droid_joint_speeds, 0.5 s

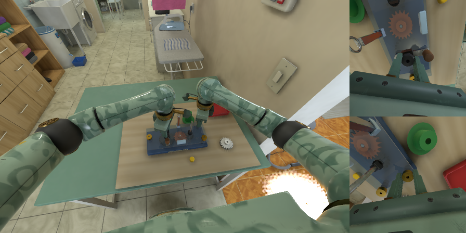R joints 50 32 -52 93 95 -122 21, 484 -203 85, 1 1 -100, 91 -41 0, 25. L joints 70 4 -82 80 101 -111 -9, 447 -32 103, -1 0 -100, -88 47 1, 27. Torso joints 370. Base. Head -10 51. Camera 130 -14 601, 62 -11 -78, -18 -98 0

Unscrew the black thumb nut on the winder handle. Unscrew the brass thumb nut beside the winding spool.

[-0.03, -0.03, 0.05, -0.01, -0.01, -0.05, -1.98, 1.00, 0.11, 0.02, -0.15, 0.01, 0.05, 0.17, 1.94, 1.00, 0.001, 0.000, 0.000, 0.000, 0.00, 0.00]
